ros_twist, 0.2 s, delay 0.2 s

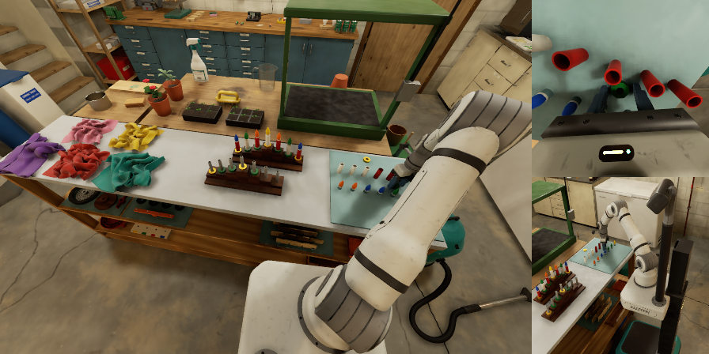R 558 -341 22, 0 0 -100, 33 -95 0, 46. Base. Camera -1 159 707, 62 7 -79, 11 -99 0

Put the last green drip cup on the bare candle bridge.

twist: {linear: {x: 0.001, y: 0.000, z: -0.003}, angular: {x: 0.00, y: 0.00, z: 0.00}}
gripper: {position: 0.006}
cmd_vel: {linear: {x: 0.000, y: 0.000}, angular: {z: 0.00}}
